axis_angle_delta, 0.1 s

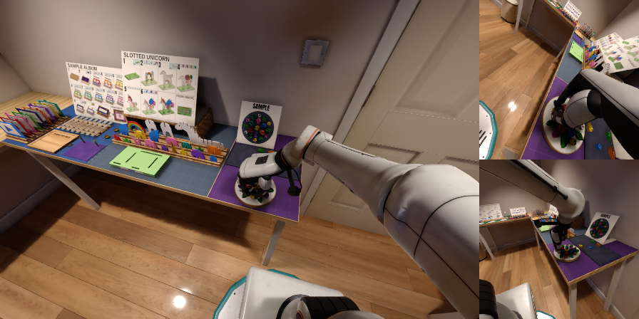R 383 221 62, 0 0 -100, 10 99 0, 1, tips 20 50 177, 22 83 178, 9 62 97, -14 58 86, -30 57 78. Camera 19 177 611, 68 17 -71, 25 -97 0

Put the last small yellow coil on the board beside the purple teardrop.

position: -0.1 0.0 -0.2; rotation: -0.03 0.09 1.00 0.6; gripper: 0.0; thumb: 0.0 0.4 -0.1; index: 0.0 -0.4 -0.1; middle: 0.0 0.0 0.0; ring: 0.0 0.0 0.0; little: 0.0 0.0 0.0
